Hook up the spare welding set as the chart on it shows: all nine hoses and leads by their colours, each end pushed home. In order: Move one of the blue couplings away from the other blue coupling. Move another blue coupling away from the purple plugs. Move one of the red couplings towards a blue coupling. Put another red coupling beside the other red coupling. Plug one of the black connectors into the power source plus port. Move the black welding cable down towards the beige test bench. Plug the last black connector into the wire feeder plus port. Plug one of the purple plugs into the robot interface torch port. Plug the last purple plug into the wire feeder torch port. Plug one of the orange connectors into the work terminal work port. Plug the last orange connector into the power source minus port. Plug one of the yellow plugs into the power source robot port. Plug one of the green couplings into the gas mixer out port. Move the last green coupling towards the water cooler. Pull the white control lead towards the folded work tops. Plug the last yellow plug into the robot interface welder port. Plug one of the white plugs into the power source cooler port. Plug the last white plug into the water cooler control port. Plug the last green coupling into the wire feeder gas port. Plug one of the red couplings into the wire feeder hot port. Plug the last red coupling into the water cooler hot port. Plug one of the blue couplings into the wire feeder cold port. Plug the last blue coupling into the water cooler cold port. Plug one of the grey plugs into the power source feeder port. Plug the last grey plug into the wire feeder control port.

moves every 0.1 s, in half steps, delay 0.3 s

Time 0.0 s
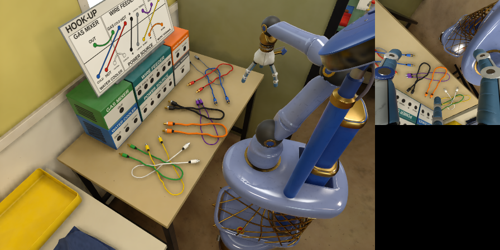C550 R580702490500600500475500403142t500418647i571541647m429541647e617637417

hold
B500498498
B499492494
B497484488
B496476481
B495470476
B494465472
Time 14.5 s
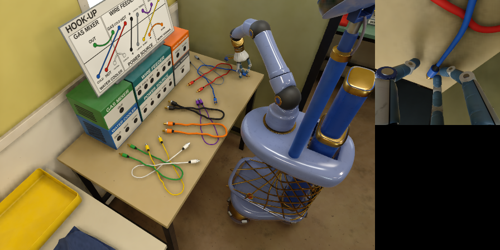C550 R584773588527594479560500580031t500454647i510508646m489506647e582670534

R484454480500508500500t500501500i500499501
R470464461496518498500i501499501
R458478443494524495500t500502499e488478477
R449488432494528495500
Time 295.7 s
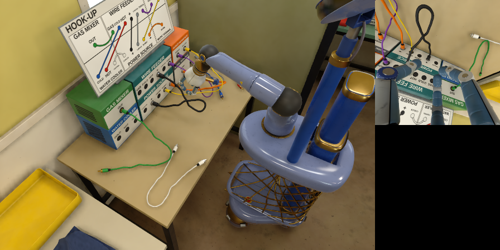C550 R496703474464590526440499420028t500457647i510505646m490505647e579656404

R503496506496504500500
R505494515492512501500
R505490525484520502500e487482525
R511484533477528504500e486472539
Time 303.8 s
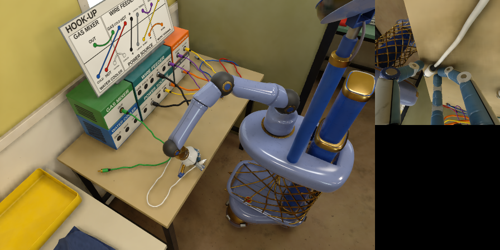C550 R506774424542586530442500582018t500465647i507505646m493504646e531674448

Rt500524492i497496496
Rt500525490i496492495m503495498
Rt500527487i495486493m504489497
Rt500528485i493479491m505483495
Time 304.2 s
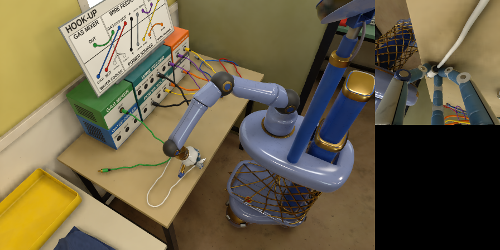C550 R506774424542586529442500582011t500479649i507507647m493507646e531674448

Rt500528484i492478491m507479493
Rm508478491
Ri492478491m509478489
R500498502t500513494i495492496m506491495
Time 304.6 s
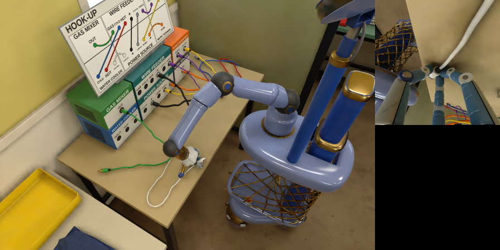C550 R506774424542586529442500582011t500483649i507510646m493510647e531674448

R502476502t500524488i481484485m521483484
R502450502t500535478i469477470m532477469
R502436500t500538474i465475464m535474463
R500440500i466475464
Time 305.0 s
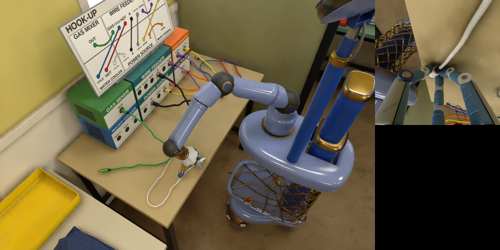C550 R506774424542586530442500582011t500482649i507509647m494508647e531674448

R500464500m534474463
hold
hold
R500500500
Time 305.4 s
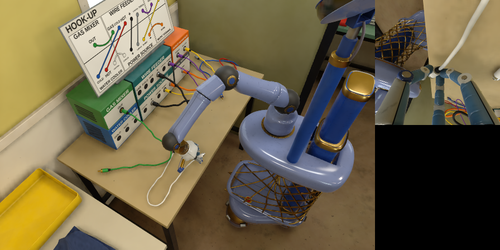C550 R506764424541586530442500582009t500483648i506509646m496509647e535667449

R498498504500498500500
R486498519500484500500
R470498539500464500500
R454498560500444498500
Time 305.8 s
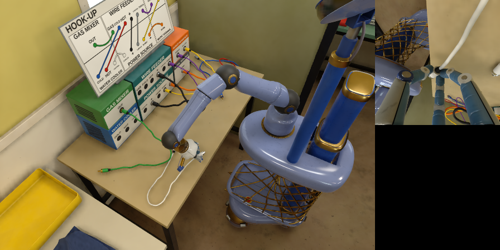C550 R506761424542586530442500582009t500483648i506509646m496509647e536667449

R444496575502428498500
R439496582502422500500e507484527
R437494584502420502500e512476537
R437494586502418502500
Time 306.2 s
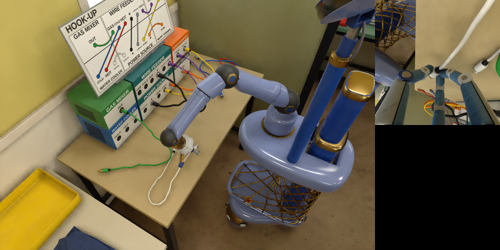C550 R498760435531586541420501559009t500483648i506509646m496509647e535667450

R437494586504418502500
R437494586504420502500
R437494586502420502500
R439494588502418502500
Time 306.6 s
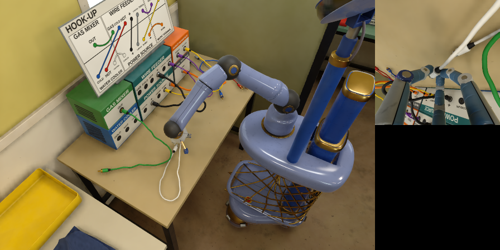C550 R484759454502585552400501503009t500483648i506510646m496509647e538662458

R439494588502418502500e533478574
R437494586500424502500
R435498582500432504500
R434508570500454504500
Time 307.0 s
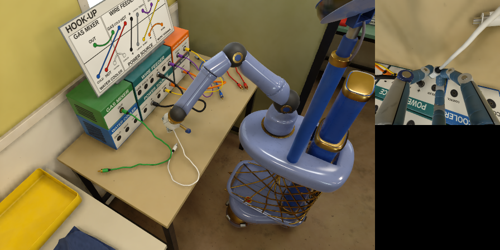C550 R469759472472584546416501446009t500483648i506510646m496509647e544656469

R434518555500478502500
R439516542500492502500
R453508531
R474500517
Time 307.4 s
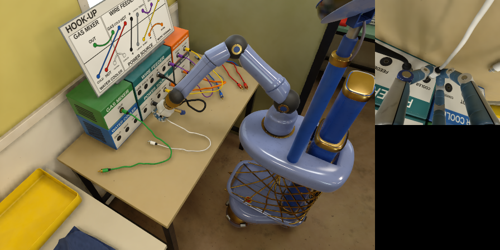C550 R455760488455584531444501417009t500483648i506510646m496509647e546657484

Rt500536476i467473464
R498498500
hold
hold
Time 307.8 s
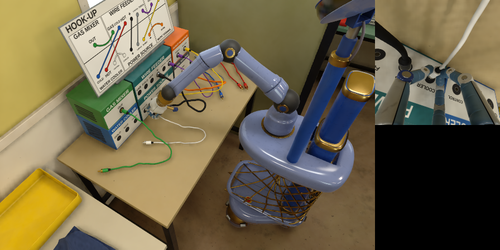C550 R446762494454584530446500416009t500483648i506510646m496509647e542665488

R494500499500506500500
R488500499498512498500
R486500503
R489500507
R491500507
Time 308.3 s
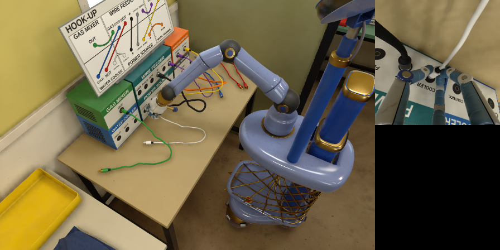C550 R446761494454584530445500417009t500483648i506509646m496509647e541665488

R489500507
hold
hold
R496500504
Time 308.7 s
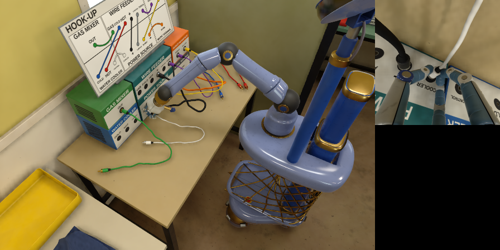C550 R443762494456584531442500419009t500483648i506509646m496509646e539668488

hold
R494500503
R487498505500502500500
R479498508498504498500
R477500512498504498500
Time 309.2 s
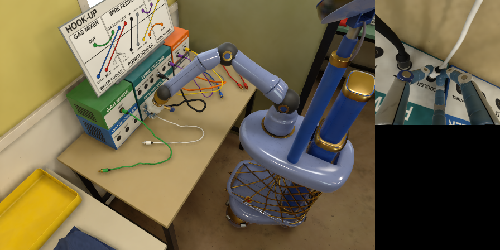C550 R443762495457584531442500419009t500483648i506509646m497509646e539668488

R479502510t500537475i466475464
R481500508502502502500
R483500506
R492500503500496504500
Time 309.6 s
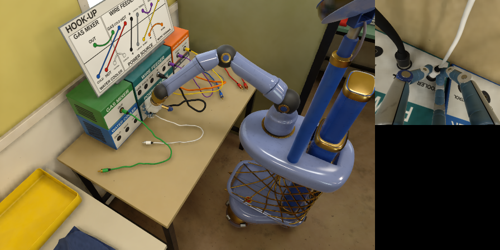C550 R441761495459586531439500421009t500482648i508508647m498508646e538671488

R498500500500492504500
R502500498
hold
R496500502500498500500
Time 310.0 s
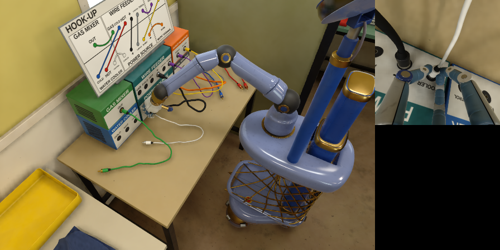C550 R441761496459585531439500421009t500481649i508507647m498508646e537671488

R492500503
R492500503500498500500
hold
hold
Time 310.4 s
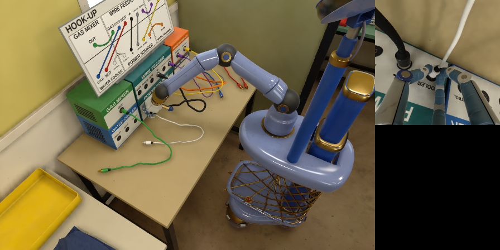C550 R441761496458585531440500420009t500481648i508507646m498508646e538670488

Rt500505495i499499500m499494497
Rt500488497m492498500
Rt500490496i499500500
Rt500490495m494499501
Rt500480499m493499502
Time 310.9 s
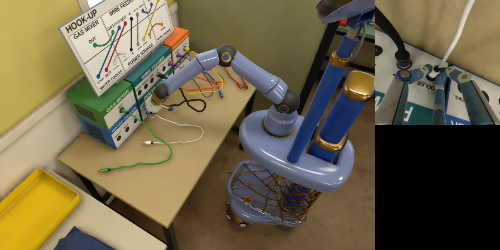C550 R441761495458585531441500420010t500479648i509507647m497507646e538670488

Rt500481502m490499503
Rt500487504i499499499m487498504
Rm485498504
Rm484497505
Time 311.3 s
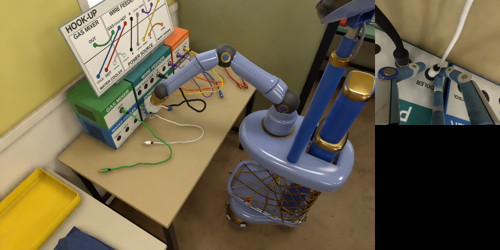C550 R440761495458585531441500419020t500466643i508508647m493506645e538671488

Rm485498504
Rt500501500m486498503
Rm488498501
R500496504m490499500
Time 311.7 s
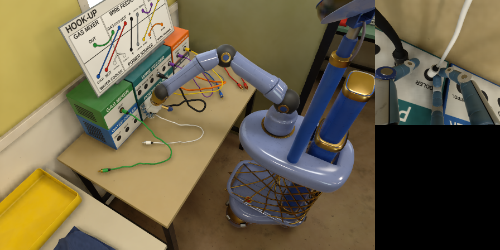C550 R440762495458585530441500419030t500453647i507507646m489505648e538670488

R507486495m492499500
R518472480m494499500e516476498
R542462462500498500500m499501500
R559464450500490500500t500501500i501500501m505502500
R559488440500464498500t500502500i502500501m507501500
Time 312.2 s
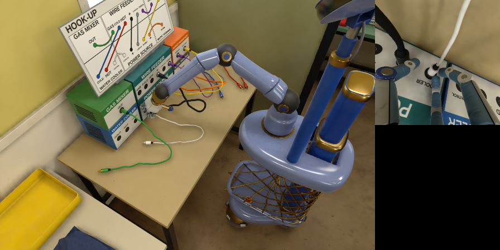C550 R442760494457585531441500419033t500453647i507507646m483504647e539669488

R547516431500438496500t500503499i503499500
R528528428498436498500
R509526431498448498500m502500499
R489520432498470498500
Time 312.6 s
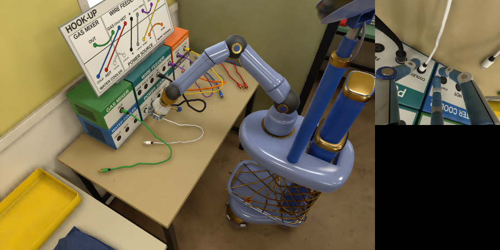C550 R453755482453585523457500410030t500454647i508507647m487506647e547658486

R472514437e469528489
R464508438e466530480
R464506442
R468506444
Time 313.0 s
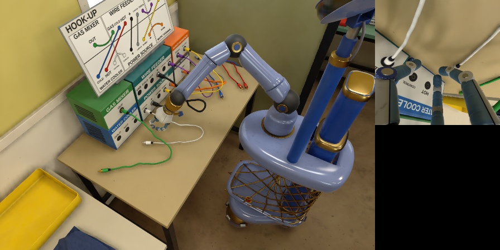C550 R454760469449586507487500401028t500456646i510506646m490506647e547659488

R473506451500498502500
R483502472
R495500491
R500498500500500500500
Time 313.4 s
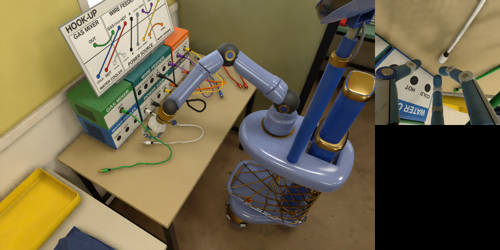C550 R445762454449586506487500401028t500456646i510506646m490506646e539665483

hold
hold
R502526496500492500500
R505552492500484500500
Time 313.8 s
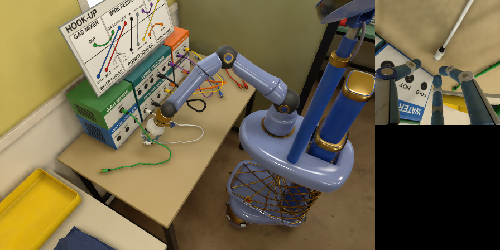C550 R444762452449586506488500401028t500456646i510506646m490506646e538667480

R505560494500486500500
R504550498
R502528500
R500508498
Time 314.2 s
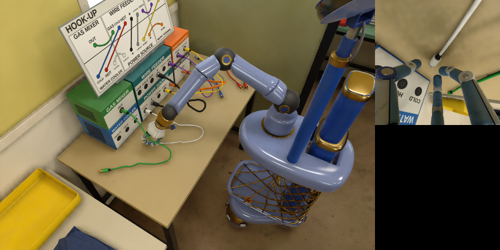C550 R444770451449586502495500400028t500456646i510506646m490506646e536669481

Ri502501502
Ri504502503
Rt500509500i502501503m505497499
Rt500513503i501500501
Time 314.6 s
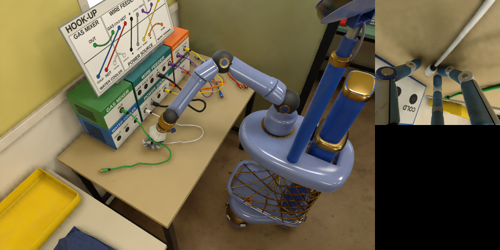C550 R445774451449586502497500400027t500456646i508505646m490506646e534672480

Rt500515502i497498499
Rt500517500i495497498
Rt500520497i494497498
Rt500520496i497499499
Rt500520496i496497498
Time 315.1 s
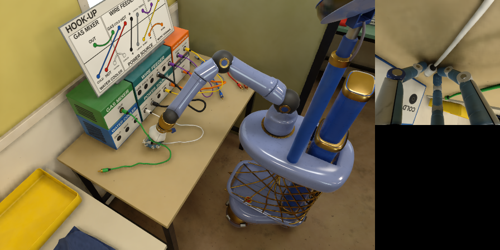C550 R445774451449586502497500400014t500470649i507504646m493503646e534672480

Rt500521495i496493496m503496497
Rt500521493i495488494m505492495
Ri494483492m506487493
Ri493479490m508482491
